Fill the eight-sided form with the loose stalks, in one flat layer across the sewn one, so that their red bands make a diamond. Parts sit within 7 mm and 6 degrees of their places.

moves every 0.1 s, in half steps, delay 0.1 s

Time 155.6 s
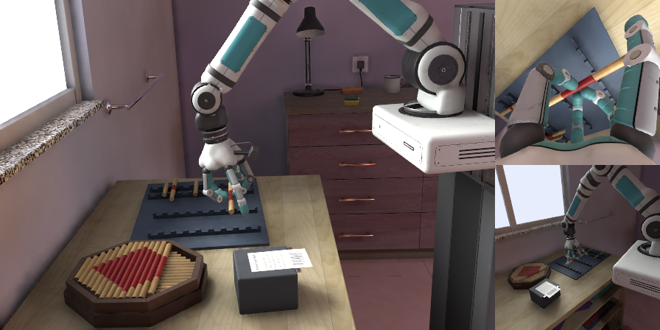C518 R485630568517599501401517496010t500487632i596469641m508511632r492511632l401468640e543493571

R461496405499502510500
R461498405499504510500
R460498407497504510500
R458498407497502510500
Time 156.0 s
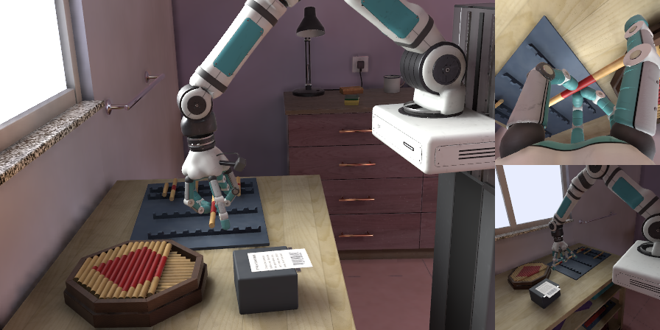C518 R474628545509600501400509499010t500487632i596469641m508511632r492511632l401468640e542496562

R459498405499502512500
R461500405499502512500
R460502407497502512500
R459508409497504510500
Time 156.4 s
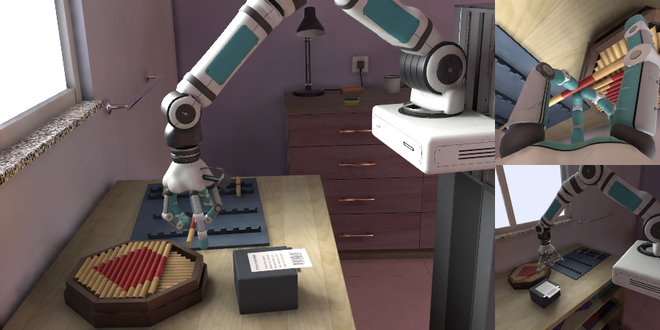C518 R465628524501600500400501501010t500487632i596469641m508511632r492511632l401468640e539502552

R460516414499504510500
R467530432499502512500
R475540455497502510500
R485534479t500501500m498497498r502497498
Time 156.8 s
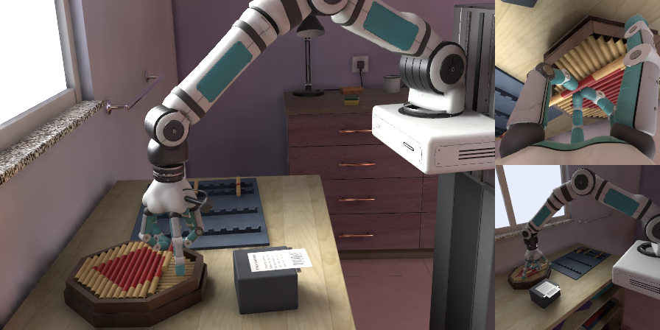C518 R456632506494600500400494503010t500487632i596469641m508511632r492511632l401468640e536512543

R493524496499500504500
R499510502
hold
hold
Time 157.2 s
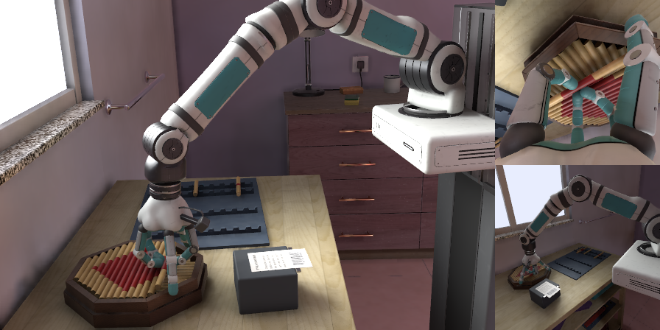C518 R454638503491600499400491504010t500487632i596469641m507511632r493511632l401468640e534517541

hold
R501500504m499498498r501498498l497499498
R501504504t500501500m500499500r500499500l499500499
Rt500499500m500501500r500501500l499500500
Rm501501500r499501500
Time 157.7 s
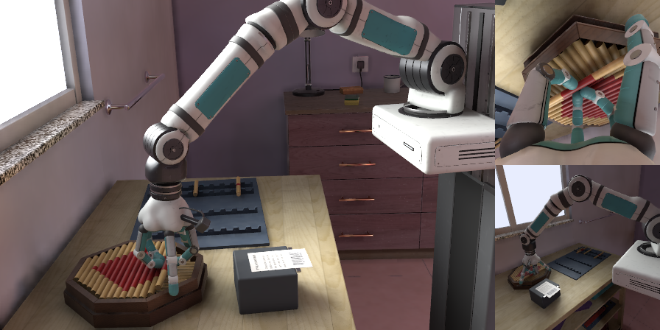C518 R454639503491600499400491503010t500487632i597468641m507511632r493511632l400468640e534517541

R497498503t500499500l501500501
R493498502t500498500m501501500r499501500l501500501
R491498502t500496500m502503500r498503500
R489496501
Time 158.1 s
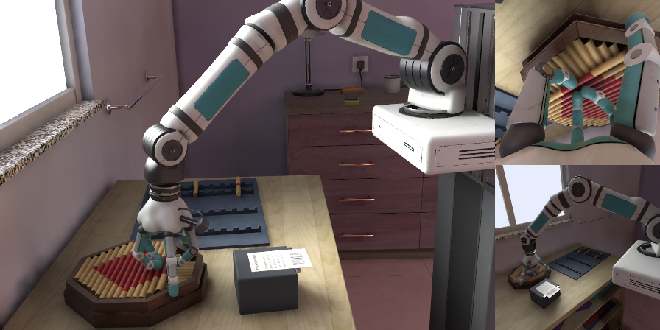C518 R453639503491600499400491503012t500485633i597467640m508512632r492512632l400467640e533518541

R493494502i498503502l501502501
R499492504i497504502
R501486502i496505503
R500476506498504501500t500499500m501501500r499501500l501503501
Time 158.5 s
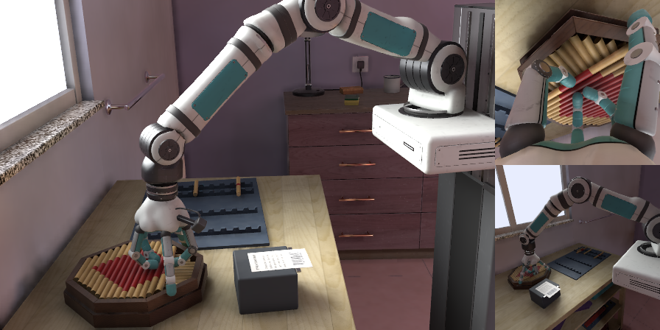C518 R452639503491600499400491503019t500482632i599466639m510514632r490514632l400466640e533518541

R500462523496520501500i495504503
R497452547496538499500i503499499m501501500r499501500l496499497
R495458576494552498500i510496494m501501500
R493472596492558500500i514494490l490495492
